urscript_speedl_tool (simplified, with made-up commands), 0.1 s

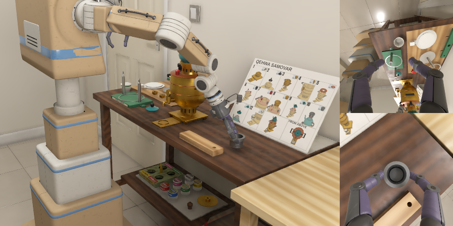R 248 556 1285, 49 87 -6, -12 0 -99, 53, tips 0 -35 146, 0 35 146. L -270 361 2052, 13 97 -22, 88 -1 48, 56, tips 0 37 146, 0 -36 147. Base. Camera 1392, 0 34 94, 100 -1 0

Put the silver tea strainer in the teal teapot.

right: speedl(in_tool([0.047, -0.092, -0.137, 0.14, 0.01, -0.22]), a=5)
right: rq_move(178)
right: set_thumb([0.000, 0.000, 0.000])
right: set_index([0.000, 0.000, 0.000])
left: speedl(in_tool([0.000, 0.000, 0.000, 0.00, 0.00, 0.00]), a=5)
left: rq_move(141)
left: set_thumb([0.000, 0.000, 0.000])
left: set_index([0.000, 0.000, 0.000])
set_base([0.000, 0.000, 0.00])
